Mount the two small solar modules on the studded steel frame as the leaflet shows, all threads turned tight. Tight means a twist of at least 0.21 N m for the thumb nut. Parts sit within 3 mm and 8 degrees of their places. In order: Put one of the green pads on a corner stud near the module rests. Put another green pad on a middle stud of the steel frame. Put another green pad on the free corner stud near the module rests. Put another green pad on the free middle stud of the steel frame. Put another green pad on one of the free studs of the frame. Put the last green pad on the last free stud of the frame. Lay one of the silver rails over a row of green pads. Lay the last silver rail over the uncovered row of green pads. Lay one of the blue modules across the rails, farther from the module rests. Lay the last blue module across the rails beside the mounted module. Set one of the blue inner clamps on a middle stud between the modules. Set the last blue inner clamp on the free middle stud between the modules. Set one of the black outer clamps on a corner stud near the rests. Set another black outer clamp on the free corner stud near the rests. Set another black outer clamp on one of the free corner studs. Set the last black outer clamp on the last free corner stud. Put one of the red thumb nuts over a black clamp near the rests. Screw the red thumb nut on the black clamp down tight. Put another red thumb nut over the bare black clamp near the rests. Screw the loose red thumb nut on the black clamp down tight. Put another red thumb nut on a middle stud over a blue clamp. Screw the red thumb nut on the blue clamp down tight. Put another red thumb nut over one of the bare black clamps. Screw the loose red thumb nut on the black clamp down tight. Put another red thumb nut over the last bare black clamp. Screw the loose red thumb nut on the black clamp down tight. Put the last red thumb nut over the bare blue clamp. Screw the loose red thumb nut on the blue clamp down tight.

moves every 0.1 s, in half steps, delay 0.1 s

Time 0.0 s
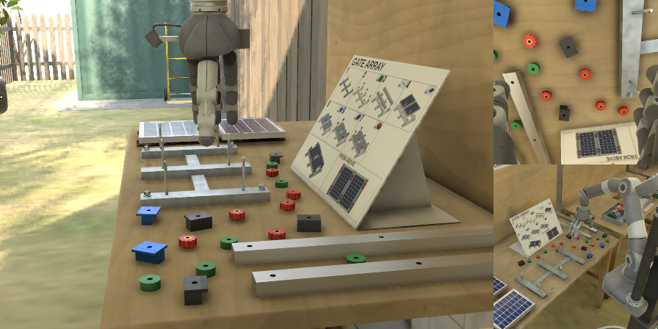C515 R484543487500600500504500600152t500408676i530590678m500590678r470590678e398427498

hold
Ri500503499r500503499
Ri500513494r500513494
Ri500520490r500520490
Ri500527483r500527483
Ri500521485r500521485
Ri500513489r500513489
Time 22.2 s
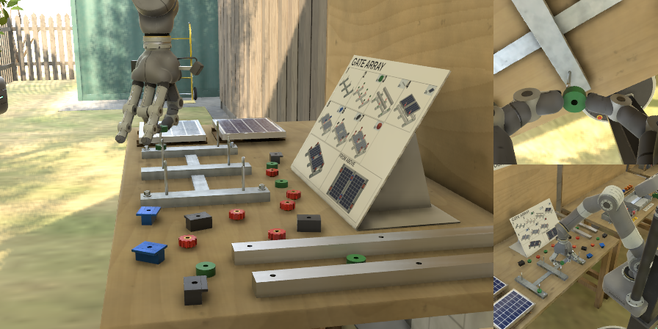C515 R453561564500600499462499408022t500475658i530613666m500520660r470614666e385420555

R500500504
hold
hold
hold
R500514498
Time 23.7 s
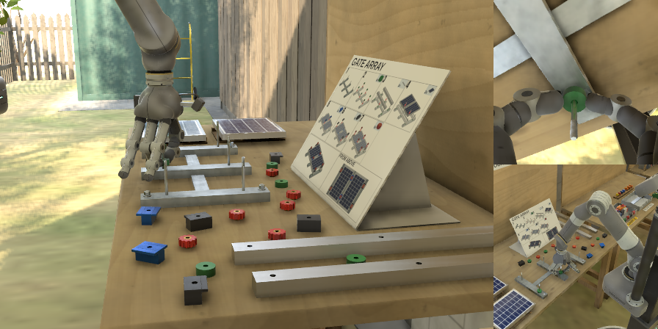C515 R453581565500600500462500408022t500475658i530613666m500520660r470614666e397430561

hold
hold
Rt500501500i500502498m500498499r500502498
Ri500501499m500499500r500501499
Rt500499500i500501500m500501500r500501500
Rt500498500m500502500
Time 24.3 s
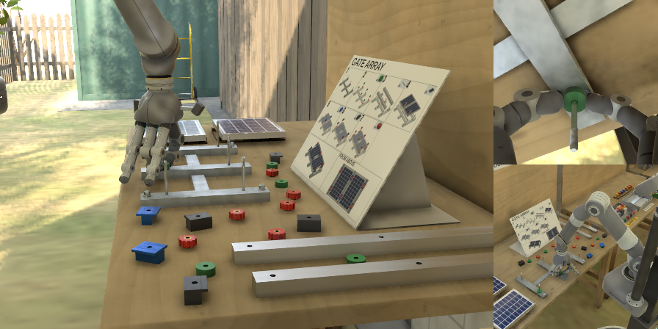C515 R453583565500600500462500408023t500475658i530611668m500521660r470611668e399431561

Rt500496500m500504500
Rt500495500i500501500m500505500r500501500
Rt500493500i500506495m500508500r500506495
Rt500493500i500508494m500508500r500508494
Rt500496500i500505496m500507500r500505496
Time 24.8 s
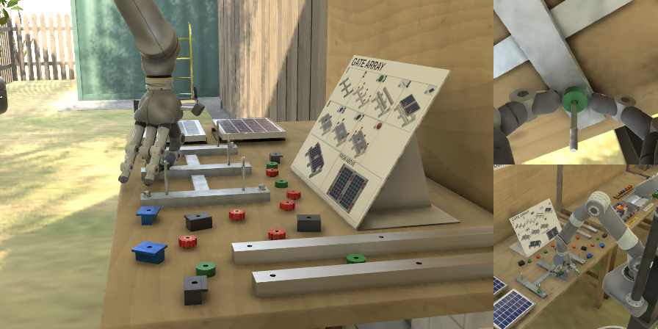C515 R453583565500600500462500408033t500470657i530615665m500526660r470615665e399431561

Rt500499501i500505496m500505501r500505496
Ri500507493m500500501r500507494
Rt500501501m500498501
R500498500t500503500i500505496m500498500
R500482500t500504500i500502499m500498499r500498501
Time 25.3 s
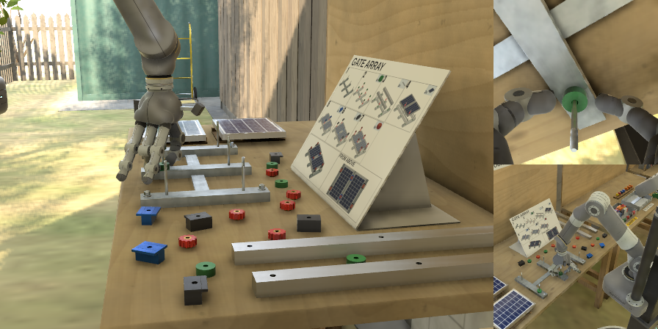C515 R453583565500600500462500408042t500466658i530620661m500531660r470623659e399431561

R500460500t500504499i500499501r500496504
R506426497500496500500t500500499i500503497m500499500r500502498
R521404492500490500500t500499500
R562416480500476500500
R600444466498460500500i500504496
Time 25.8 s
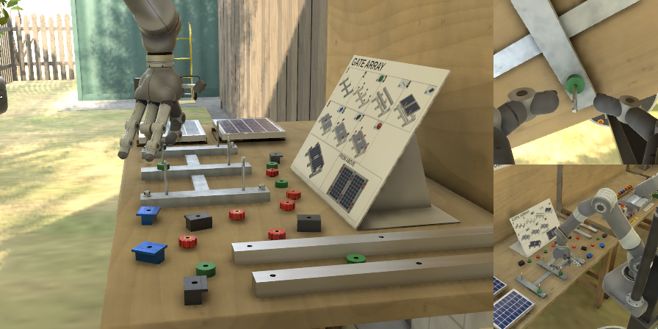C515 R455568565501600500465500406037t500469657i530621660m500530660r470623658e390424557

R623466459498454502500
R623478459500456502500i500504496
R623488459500466500500i500503497
R625500459500474498500
R623516459502482498500
